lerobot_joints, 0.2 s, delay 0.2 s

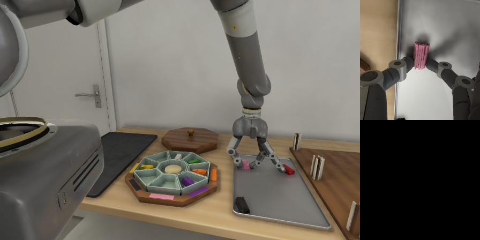R joints 54 56 9 84 -21 45 46, 485 -467 848, 4 0 -100, -18 -98 -1, 20, tips 0 -23 176, 30 111 168, 0 20 178, -30 111 168. Torso joints 832. Base. Camera -155 -222 1193, 96 -1 -27, -2 -100 -2
{"j1.pos": 54.3, "j2.pos": 56.4, "j3.pos": 8.7, "j4.pos": 84.3, "j5.pos": -20.7, "j6.pos": 45.1, "j7.pos": 45.8, "grip.pos": 13, "thumb_x.pos": 0.0, "thumb_y.pos": -23.5, "thumb_z.pos": 175.6, "index_x.pos": 30.3, "index_y.pos": 110.9, "index_z.pos": 168.4, "middle_x.pos": 0.0, "middle_y.pos": 20.2, "middle_z.pos": 177.8, "ring_x.pos": -30.3, "ring_y.pos": 110.9, "ring_z.pos": 168.3, "t1.pos": 832.2, "forward.pos": 0.0, "left.pos": 0.0, "turn_left.pos": 0.0}

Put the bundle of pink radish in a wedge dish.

{"j1.pos": 54.7, "j2.pos": 50.6, "j3.pos": 9.8, "j4.pos": 90.7, "j5.pos": -21.5, "j6.pos": 44.1, "j7.pos": 48.0, "grip.pos": 4, "thumb_x.pos": 0.0, "thumb_y.pos": -19.3, "thumb_z.pos": 174.2, "index_x.pos": 30.3, "index_y.pos": 112.9, "index_z.pos": 166.6, "middle_x.pos": 0.0, "middle_y.pos": 13.6, "middle_z.pos": 175.4, "ring_x.pos": -30.3, "ring_y.pos": 112.9, "ring_z.pos": 167.3, "t1.pos": 832.6, "forward.pos": 0.0, "left.pos": 0.0, "turn_left.pos": 0.0}
